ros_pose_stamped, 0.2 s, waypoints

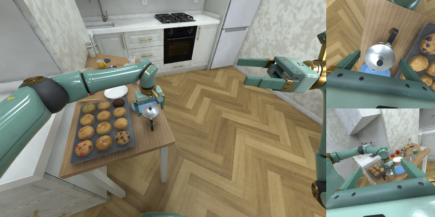R 457 -208 362, 24 97 -7, 97 -25 -7, 110. L 543 83 94, 0 -1 -100, -41 91 -1, 110. Base. Camera 145 3 529, 69 3 -73, 5 -100 0
right_pose: {position: {x: 0.4572, y: -0.2079, z: 0.3619}, orientation: {x: -0.592, y: -0.429, z: -0.523, w: 0.438}}
right_gripper: {position: 0.1100}
left_pose: {position: {x: 0.5427, y: 0.0827, z: 0.0944}, orientation: {x: -0.211, y: 0.977, z: -0.003, w: 0.002}}
left_gripper: {position: 0.1100}
base: {forward: 0.0000, left: 0.0000, turn_left: 0.000}

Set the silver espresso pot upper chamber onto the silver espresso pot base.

right_pose: {position: {x: 0.4570, y: -0.2078, z: 0.3621}, orientation: {x: -0.592, y: -0.429, z: -0.523, w: 0.438}}
left_pose: {position: {x: 0.5481, y: 0.0838, z: 0.0778}, orientation: {x: -0.211, y: 0.977, z: -0.004, w: 0.004}}
